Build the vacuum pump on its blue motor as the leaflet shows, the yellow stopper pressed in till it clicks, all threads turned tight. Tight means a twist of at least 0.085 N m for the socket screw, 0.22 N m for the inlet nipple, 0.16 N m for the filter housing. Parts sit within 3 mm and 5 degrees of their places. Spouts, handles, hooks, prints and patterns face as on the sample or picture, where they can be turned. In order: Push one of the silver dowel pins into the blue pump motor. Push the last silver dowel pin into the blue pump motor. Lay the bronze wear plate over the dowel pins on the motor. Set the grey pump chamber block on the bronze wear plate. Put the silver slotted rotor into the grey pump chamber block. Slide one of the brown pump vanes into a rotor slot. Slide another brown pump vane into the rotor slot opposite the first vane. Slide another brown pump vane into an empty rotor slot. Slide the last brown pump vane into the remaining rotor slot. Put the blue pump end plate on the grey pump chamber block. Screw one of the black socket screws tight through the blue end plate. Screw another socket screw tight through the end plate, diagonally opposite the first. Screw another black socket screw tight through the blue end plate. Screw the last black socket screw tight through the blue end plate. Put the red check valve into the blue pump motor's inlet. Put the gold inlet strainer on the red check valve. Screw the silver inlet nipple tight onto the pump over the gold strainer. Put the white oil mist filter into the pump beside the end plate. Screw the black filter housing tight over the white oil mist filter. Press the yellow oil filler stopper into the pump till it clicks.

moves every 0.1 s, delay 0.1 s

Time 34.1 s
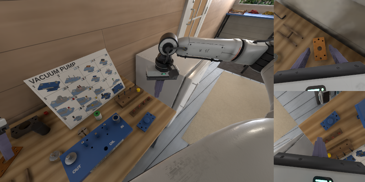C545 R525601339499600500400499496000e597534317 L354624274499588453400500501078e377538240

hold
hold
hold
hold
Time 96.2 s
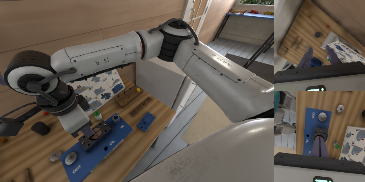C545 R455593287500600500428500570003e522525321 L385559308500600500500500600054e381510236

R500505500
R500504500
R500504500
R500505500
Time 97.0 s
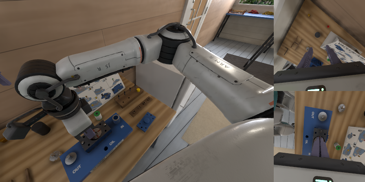C545 R455598287500600500428500570003e522527321 L385559308500600500500500600054e381510236

R500504500
R500504500
R500504500
R500503500
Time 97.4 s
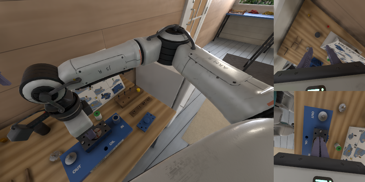C545 R455600287500600500428500570003e521528321 L385559308500600500500500600054e381510236

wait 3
R500500500500500500540
R500500500500500500540
R500500500500500500540
R500500500500500500540
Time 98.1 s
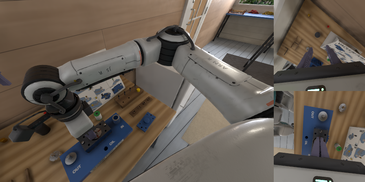C545 R455600287500600500428500570003e521528321 L385559308500600500500500600054e381510236

R500500500500500500540
R500500500500500500540
R500500500500500500535
hold
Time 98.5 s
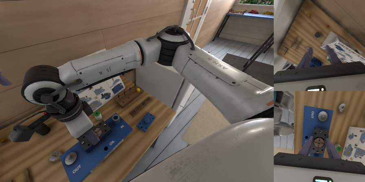C545 R455600287500600500428500570073e521528321 L385559308500600500500500600054e381510236

hold
hold
R503496504
R508490510
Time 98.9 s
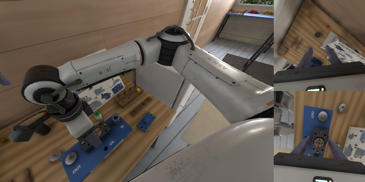C545 R455599288500600500428500570078e522528322 L385559308500600500500500600054e381510236

R517488519500499500500
R527492528500498500500
R536497533500497500500
R542501534
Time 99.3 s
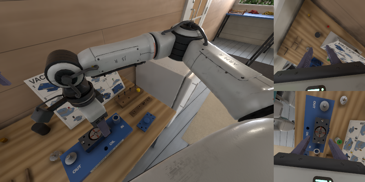C545 R464596297500600500427500568078e531526325 L385559308500600500500500600054e381510236

R546506532500498499500
R547509529500497499500
R548513526500497499500e553505501
R548516522500498499500
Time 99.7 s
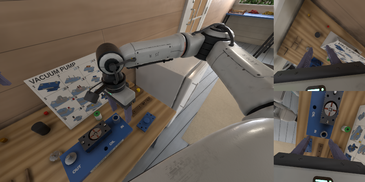C545 R487599311500600500424500565078e560529329 L385558308500600500500500600054e381510236

R547521519500498500500
R546527515500498500500
R541532510500498499500
R531535506
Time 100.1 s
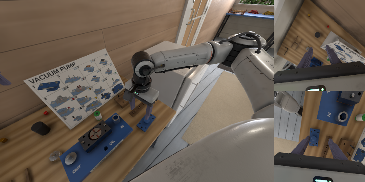C545 R506611318499600500422500562078e581535325 L385558308500600500500500600054e381510236

R520532503500499499500
R510526502
R504516501
R501507500
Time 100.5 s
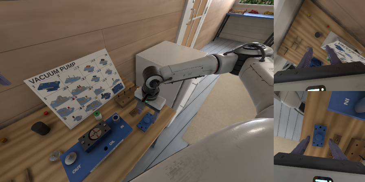C545 R512622319500600500421500561078e586540323 L385558308500600500500500600054e381509236

hold
hold
hold
R500507499
R500515499
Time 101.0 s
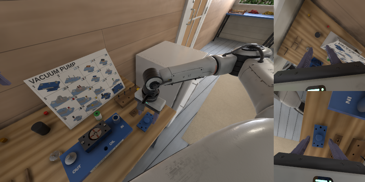C545 R512622318500600500421500562078e585540323 L385558308500600500500500600054e381509236

R501517499e497503501
R500515499e498502501
R500513500
R500511500
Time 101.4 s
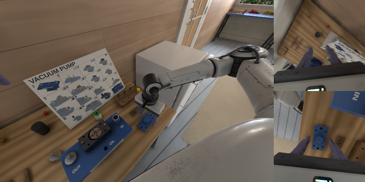C545 R512629318500600500421500562078e584543323 L385558308500600500500500600054e381509236

R500507500
hold
hold
hold
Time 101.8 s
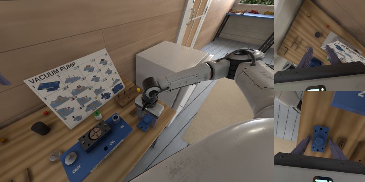C545 R512632318500600500421500562078e584544323 L385558308500600500500500600054e381509236

R500500500500500500460
R500500500500500500460
R500500500500500500460
hold
R500500500500500500460
R500500500500500500490
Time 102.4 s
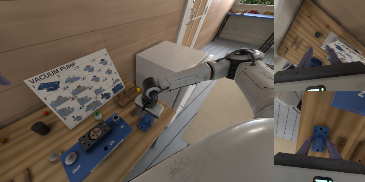C545 R512632318500600500421500562057e584544323 L385558308500600500500500600054e381509236

R500494500500500500490
R499483500500501500490
R496471499
R492461496
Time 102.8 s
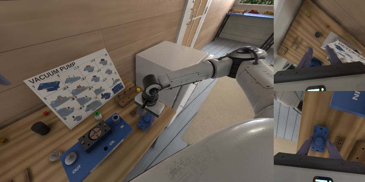C545 R511625318500600500422500562057e584541323 L385558308500600500500500600054e381509236

R486455492
R480455489500501500500
R473459486
R467464483500502500500e463479509
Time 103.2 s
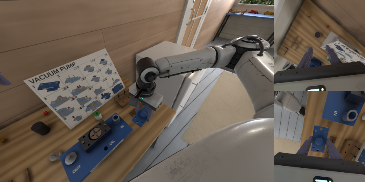C545 R503606313500600500422500563057e577533326 L385558308500600500500500600054e381509236

R463469481500502500500
R460474479500502500500
R457479477500502501500
R456484477500503501500
